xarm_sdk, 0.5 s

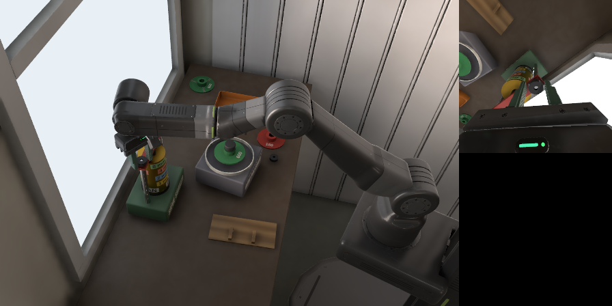R 722 273 258, 0 0 -100, 29 96 0, 38. Camera 124 905 1250, 31 -59 -75, -87 -50 3
arm.set_servo_cartesian([721.5, 272.8, 258.3, -180.0, 0.1, 162.9])
arm.set_gripper_position(292)

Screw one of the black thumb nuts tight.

arm.set_servo_cartesian([721.4, 273.0, 258.0, -180.0, 0.1, 162.8])
arm.set_gripper_position(169)
